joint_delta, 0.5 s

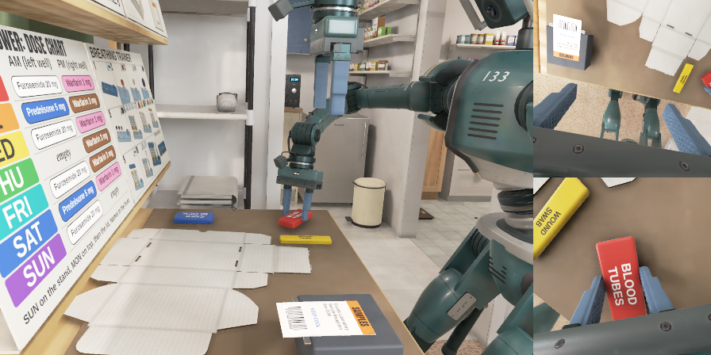R joints 84 55 -103 111 81 -63 2, 436 -202 39, 10 17 -98, 82 -57 -1, 44. L joints 127 35 -104 91 120 -98 54, 453 162 348, 0 0 -100, 0 -100 0, 110. Torso joints 375. Base. Camera 596 795 387, -8 -97 -24, -100 7 3

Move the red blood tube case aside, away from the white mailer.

R521600492601417461866488 L499501499503499502501500 T502 B500500500
